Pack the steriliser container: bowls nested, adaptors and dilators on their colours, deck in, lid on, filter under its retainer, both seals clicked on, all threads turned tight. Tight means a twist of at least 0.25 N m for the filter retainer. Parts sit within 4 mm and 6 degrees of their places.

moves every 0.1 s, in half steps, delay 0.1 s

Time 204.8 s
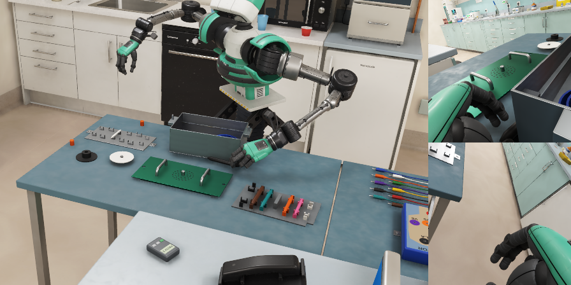C527 R415697807500600500426500433025t515527625i524567626m506566625r490540566l479539560e482645893 L536723647450584522572526565024t516473625i524433625m507434626r490460566l478461560e636665706

L492500489t498501499
L492500489
L491502491
L493500491t499500500
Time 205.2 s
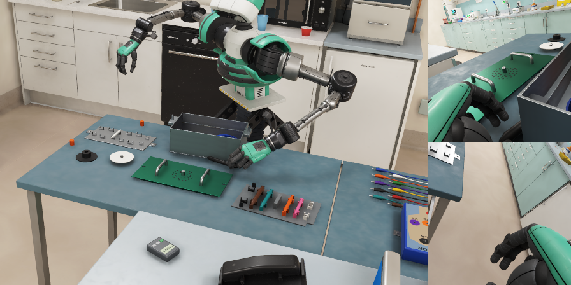C527 R415697807500600500426500433025t515527625i524567626m506566625r490540566l479539560e482645893 L534723645450584522572526565024t515473624i524433625m507434626r490460566l478461560e634665703

L493500491
L491500491
L491500491
L494500489
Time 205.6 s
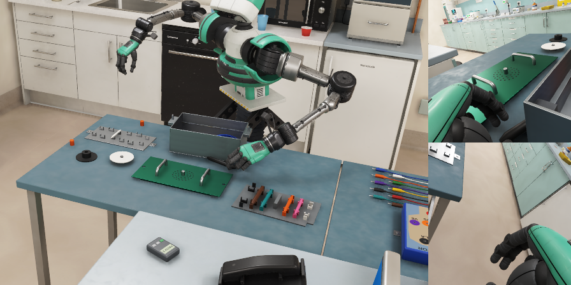C527 R415697807500600500426500433025t515527625i524567626m506566625r490540566l479539560e482645893 L533723643450584522572526565024t514473624i524433625m507434626r490460566l478461560e633665701

L495500491t500500501
L497500495
hold
hold
